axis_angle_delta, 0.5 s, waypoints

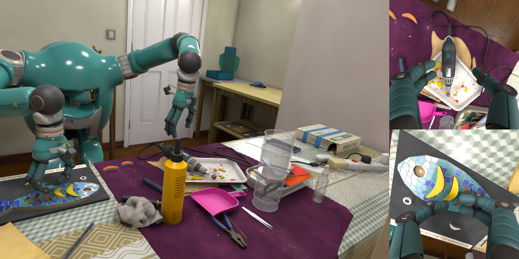R 628 -178 36, 1 0 -100, 50 -87 0, 17, tips 0 -18 129, 12 17 131, -12 16 131. L 590 228 145, -18 7 -98, -33 93 13, 69, tips 0 44 145, 12 -43 147, -12 -42 147. Base. Camera 1338 -272 450, -76 57 -32, 57 82 11

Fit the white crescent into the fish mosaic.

right position: -1.7 -1.0 0.2; rotation: -0.02 -0.01 1.00 49.9; gripper: 1.7; thumb: 0.0 -0.1 0.0; index: 0.0 0.0 0.0; middle: 0.0 0.0 0.0
left position: 0.0 0.0 0.0; gripper: 6.9; thumb: 0.0 0.0 0.0; index: 0.0 0.0 0.0; middle: 0.0 0.0 0.0
base: 0.0 0.0 0.0
